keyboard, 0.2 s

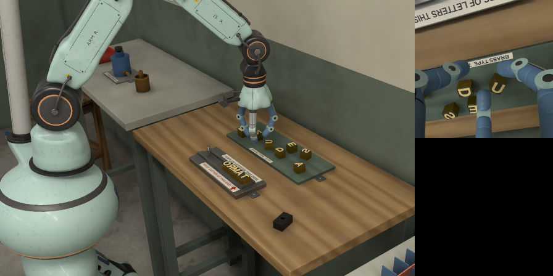R 83 677 1244, -1 100 -2, 22 2 97, 36, tips 0 -27 146, 22 13 147, -23 13 146. Base. Camera 756, -4 48 88, 100 8 0

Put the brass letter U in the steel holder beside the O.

> d25 f5 w19 q4
